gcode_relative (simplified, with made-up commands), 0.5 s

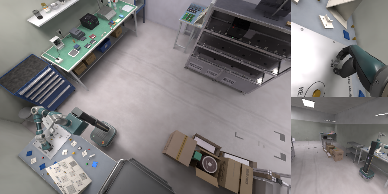R 447 -243 883, 21 -12 -97, 50 87 0, 37, tips 15 20 124, 24 71 126, 6 73 125, -10 40 60, -22 40 54. Base. Camera -127 846 2585, -36 -21 -91, -51 86 1

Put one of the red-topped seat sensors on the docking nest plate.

G91 G1 X-0.3 Y0.2 Z14.3 A0.0 B0.0 C0.0 S36.2
M100 (thumb) -0.3 1.5 0.0
M100 (middle) -0.3 -2.5 0.3
M100 (ring) 0.0 -0.1 2.7
M100 (little) -0.4 0.2 1.0
